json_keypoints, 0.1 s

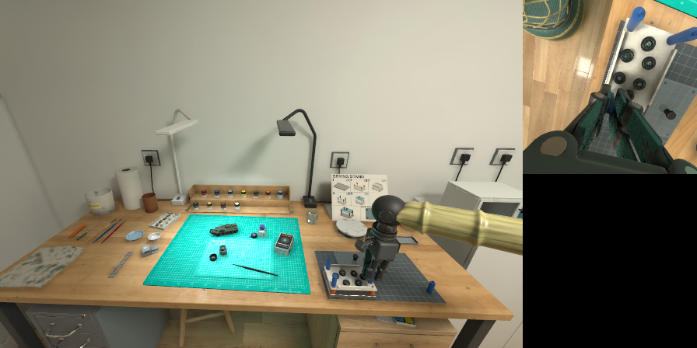R 559 -444 107, -1 0 -100, 98 -19 -2, 10. Base. Camera 142 -16 646, 91 -15 -38, -16 -99 0
{"arm": {"points": [560.6, -444.0, 226.8, 544.3, -440.9, 107.1, 573.4, -446.5, 106.6]}, "base": [0.0, 0.0, 0.000]}

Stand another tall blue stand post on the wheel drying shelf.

{"arm": {"points": [558.9, -450.1, 224.3, 547.1, -448.2, 104.5, 567.0, -452.0, 104.2]}}
